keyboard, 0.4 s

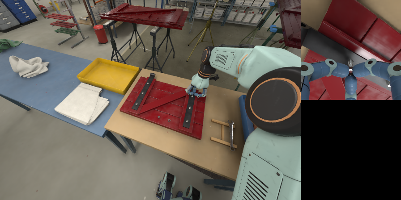R 263 510 411, -1 100 -1, -32 -1 -95, 8, tips 0 -12 132, 10 6 132, -10 6 132. Base. Camera 582, 0 81 58, 100 0 0

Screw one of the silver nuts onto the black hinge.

> f2 w1 x8
